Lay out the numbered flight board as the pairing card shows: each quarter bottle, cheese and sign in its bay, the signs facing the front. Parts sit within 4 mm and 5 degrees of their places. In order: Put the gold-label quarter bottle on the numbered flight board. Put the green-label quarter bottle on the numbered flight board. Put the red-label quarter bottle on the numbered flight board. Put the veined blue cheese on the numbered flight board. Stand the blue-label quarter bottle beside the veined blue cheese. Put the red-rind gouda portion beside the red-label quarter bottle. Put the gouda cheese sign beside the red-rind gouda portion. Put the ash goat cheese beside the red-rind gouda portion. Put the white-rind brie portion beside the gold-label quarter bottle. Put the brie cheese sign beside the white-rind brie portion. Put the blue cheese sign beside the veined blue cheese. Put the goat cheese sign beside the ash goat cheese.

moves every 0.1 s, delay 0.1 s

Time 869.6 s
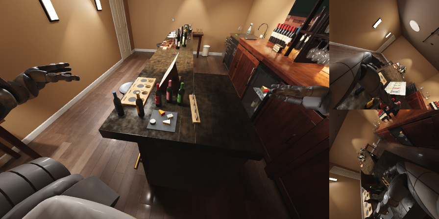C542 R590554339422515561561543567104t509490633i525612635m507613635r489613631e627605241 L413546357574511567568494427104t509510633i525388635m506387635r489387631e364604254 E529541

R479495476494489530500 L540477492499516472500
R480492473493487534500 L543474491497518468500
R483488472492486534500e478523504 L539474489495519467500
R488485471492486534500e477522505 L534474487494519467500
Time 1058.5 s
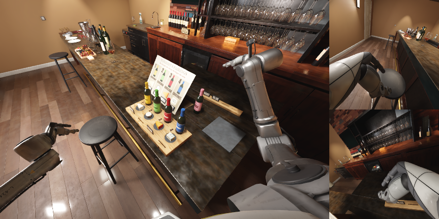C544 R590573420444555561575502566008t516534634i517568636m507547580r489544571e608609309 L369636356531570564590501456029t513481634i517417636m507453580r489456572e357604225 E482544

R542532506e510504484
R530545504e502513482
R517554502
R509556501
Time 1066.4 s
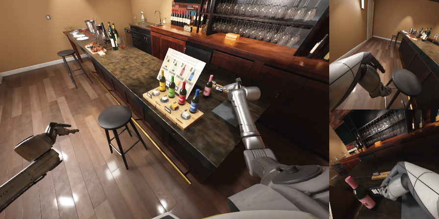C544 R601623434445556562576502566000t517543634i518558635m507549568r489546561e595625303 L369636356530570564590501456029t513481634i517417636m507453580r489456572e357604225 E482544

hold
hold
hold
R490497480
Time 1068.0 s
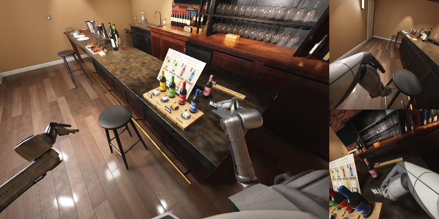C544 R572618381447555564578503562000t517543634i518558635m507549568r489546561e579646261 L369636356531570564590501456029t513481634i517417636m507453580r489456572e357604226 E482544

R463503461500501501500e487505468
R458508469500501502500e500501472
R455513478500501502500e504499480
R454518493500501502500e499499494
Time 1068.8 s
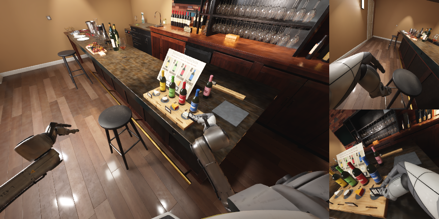C544 R537629371449553567581505558000t517543634i518558635m507549568r489546561e573647255 L369636357531570564590501457029t513481634i517417636m507453580r489456572e358604226 E482544

R464523522500501501500e487501526
R477514513e489501517
R491505504e493500506
Re499500502
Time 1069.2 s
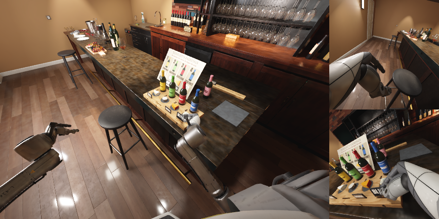C544 R525637379449553568582506557000t517543634i518558635m507549568r489546561e569648261 L369636356531570564590501456029t513481634i517417636m507453580r489456572e358604226 E482544

hold
R503500499501500499500
R503502500505498493500
R502504500509497487500
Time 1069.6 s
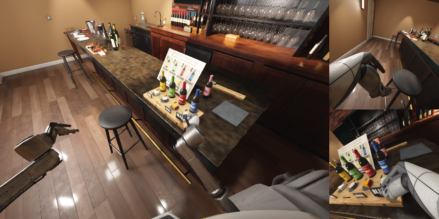C544 R525637379450553568582504557000t517543634i518558635m507549568r489546561e570648261 L369636356531570564590501456029t513481634i517417636m507453580r489456572e357604226 E482544

R501505499508497489500
R501503498
R501503499
R501504499500500501500
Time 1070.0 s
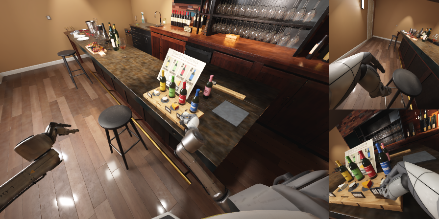C544 R525639379454553571580489560000t517543634i518558635m507549568r489546561e572648258 L369636356531570564590501456029t513481634i517417636m507453580r489456572e357604226 E482544

R501505500501500502500
R502505499503500503500e502499496
R503505499505500504500
R503505497506500505500
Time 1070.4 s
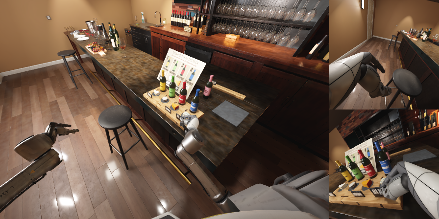C544 R525641379452550573580490559000t517543634i518558635m507549568r489546561e572647256 L369636356531570564590501456029t513481634i517417636m507453580r489456572e358604226 E482544

R503505498504500504500
R503504498502500502500
hold
hold
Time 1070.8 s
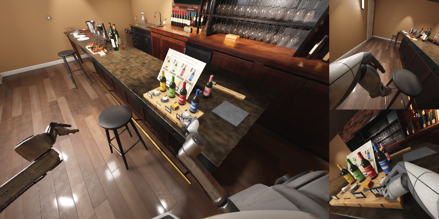C544 R526642379450544575580490559000t517543634i518558635m507549568r489546561e572648254 L369636357531570564590501456029t513481634i517417636m507453580r489456572e358604226 E482544

R502496500
R501490499
R501487499
R501488499
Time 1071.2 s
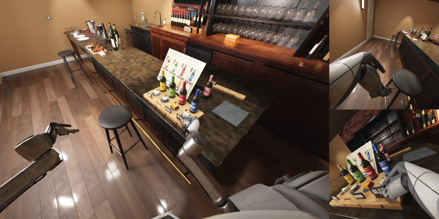C544 R526640379450544575580490559000t517543634i518558635m507549568r489546561e572648254 L369636356531570564590501456029t513481634i517417636m507453580r489456572e358604226 E482544

R501492499
hold
hold
hold
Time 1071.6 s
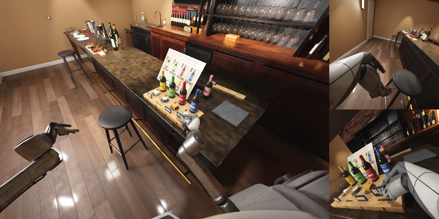C544 R526637379450544575580490559000t517543634i518558635m507549568r489546561e572648255 L369636356531570564590501456029t513481634i517417636m507453580r489456572e358604226 E482544

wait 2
R502501499
hold
R502500500
R502499500
hold
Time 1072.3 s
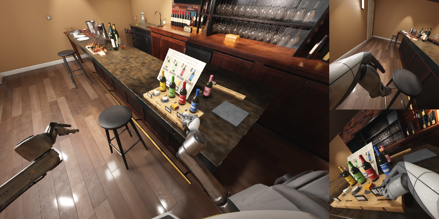C544 R526637379450544575580490559000t517543634i518558635m507549568r489546561e572648255 L369636356531570564590501456029t513481634i517417636m507453580r489456572e358604226 E482544

R501499499498501500500e501500506
R499500501490503498500e493500519
R496500503482505496500
R495501502485504496500
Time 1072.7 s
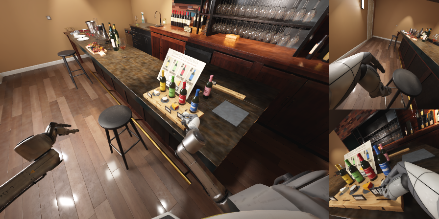C544 R525638379454554571582496556000t517543634i518558635m507549568r489546561e569648261 L369636356531570564590501456029t513481634i517417636m507453580r489456572e357604226 E482544

R497503500492501498500
R501504499498500499500
R502503498500500500500e503500501
R502504499502500501500e507499500
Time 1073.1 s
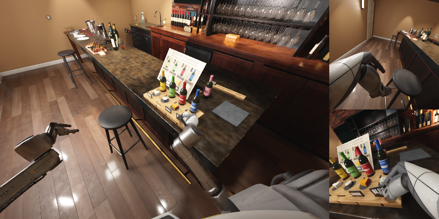C544 R525640379456560567583498556000t517543634i518558635m507549568r489546561e567648263 L369636356531570564590501456029t513481634i517417636m507453580r489456572e358604226 E482544

R502505500503500503500e510498499
R502505499505500505500e509499493
R502505498506500506500e506500488
R503503497505500504500
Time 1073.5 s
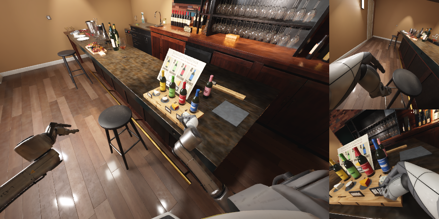C544 R525642379453553571583499556000t517543634i518558635m507549568r489546561e571648260 L369636356531570564590501456029t513481634i517417636m507453580r489456572e358604226 E482544

hold
hold
hold
R501494500
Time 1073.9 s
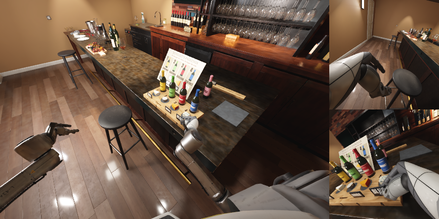C544 R525642379453551572583499556000t517543634i518558635m507549568r489546561e571648259 L369636356531570564590501456029t513481634i517417636m507453580r489456572e358604226 E482544

R501488499
R501486499
R501489499
R501493499
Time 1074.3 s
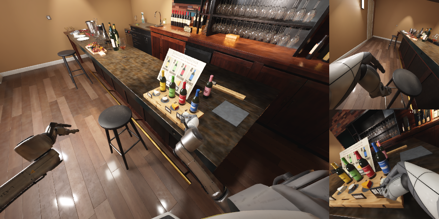C544 R525638379453551572583499556000t517543634i518558635m507549568r489546561e570648260 L369636356531570564590501456029t513481634i517417636m507453580r489456572e358604226 E482544

hold
hold
hold
R500501501496500496500
R500503502492500493500
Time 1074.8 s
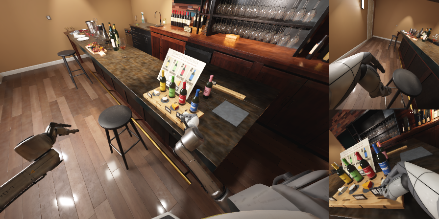C544 R525637379453551572583499556000t517543634i518558635m507549568r489546561e570648261 L369636356531570564590501456029t513481634i517417636m507453580r489456572e358604226 E482544

R500504502493499494500e500499516
R500504501e502499508
R501504499e502500502
R502503498e500500499
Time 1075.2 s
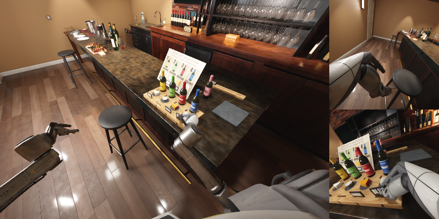C544 R525640379456560567583497556000t517543634i518558635m507549568r489546561e570647265 L369636356531570564590501456029t513481634i517417636m507453580r489456572e358604226 E482544

R502504499502500502500e500500497
R501504499503500503500e501500494
R501505498505501504500e502501490
R502505497507500505500e502501487
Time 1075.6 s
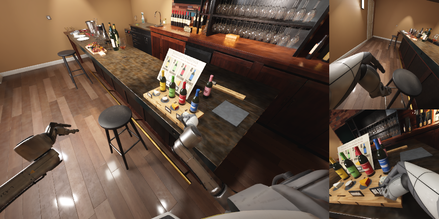C544 R525641380455557569583498556000t517543634i518558635m507549568r489546561e571647262 L369636356531570564590501456029t513481634i517417636m507453580r489456572e358604226 E482544

R502504498505500504500e501500490
hold
hold
hold
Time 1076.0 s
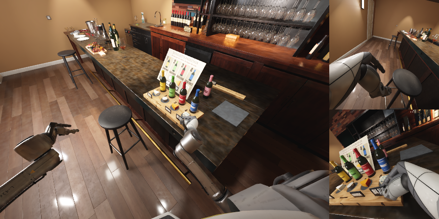C544 R525642379453551572583498556000t517543634i518558635m507549568r489546561e571648259 L369636356531570564590501456029t513481634i517417636m507453580r489456572e358604226 E482544

R501493499
R502488499
R502486499
R501488499
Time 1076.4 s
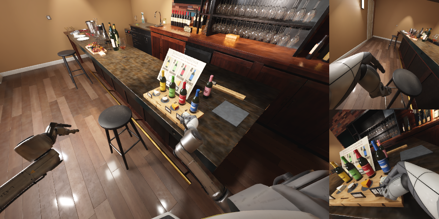C544 R525640379453551572583498556000t517543634i518558635m507549568r489546561e571648260 L369636356531570564590501456029t513481634i517417636m507453580r489456572e358604226 E482544

hold
R501497499
hold
hold
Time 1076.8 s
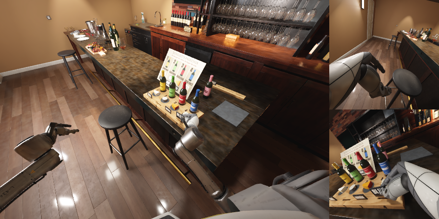C544 R525637379453551572583498556000t517543634i518558635m507549568r489546561e570648261 L369636356531570564590501456029t513481634i517417636m507453580r489456572e358604226 E482544

R501503499499499498500
R500506498498499497500
R500506498
R501504499
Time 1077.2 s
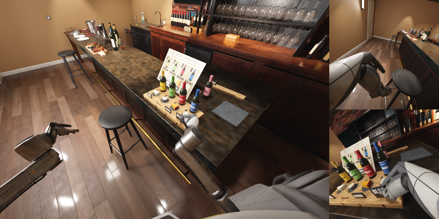C544 R525639379454554571582497557000t517543634i518558635m507549568r489546561e571648261 L369636356531570564590501456029t513481634i517417636m507453580r489456572e358604226 E482544

R501503499
R501504499
R501504499501500501500e504500500
R502505500503500502500e504500497
